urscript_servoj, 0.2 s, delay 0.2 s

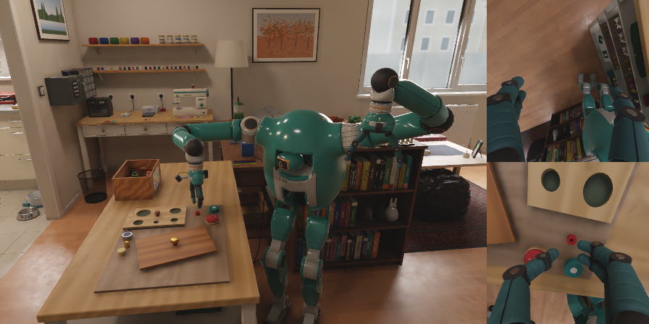R joints 74 81 -44 114 -89 96 4, 451 -306 71, -2 -1 -100, -69 -72 2, 27, tips 0 -22 145, 12 22 147, -12 22 147. L joints 131 90 -71 99 -63 115 -45, 425 324 335, 0 0 -100, 0 -100 0, 126, tips 0 75 145, 12 -74 147, -12 -74 147. Torso joints 415. Base. Camera 1417 350 662, -85 -40 -34, -42 91 -1
servoj([1.2895, 1.4097, -0.7649, 1.9824, -1.5587, 1.6685, 0.0723]) # right
rq_move(199) # right
set_thumb([0.000, -0.022, 0.145]) # right
set_index([0.012, 0.022, 0.147]) # right
set_middle([-0.012, 0.022, 0.147]) # right
servoj([2.2807, 1.5734, -1.2416, 1.7350, -1.0911, 2.0002, -0.7824]) # left
rq_move(0) # left
set_thumb([0.000, 0.075, 0.145]) # left
set_index([0.012, -0.074, 0.147]) # left
set_middle([-0.012, -0.074, 0.147]) # left
set_torso([0.415])
set_base([0.000, 0.000, 0.0000])

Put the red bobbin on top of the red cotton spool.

servoj([1.2746, 1.4145, -0.7660, 1.9853, -1.5661, 1.6531, 0.0664]) # right
set_thumb([0.000, -0.023, 0.145]) # right
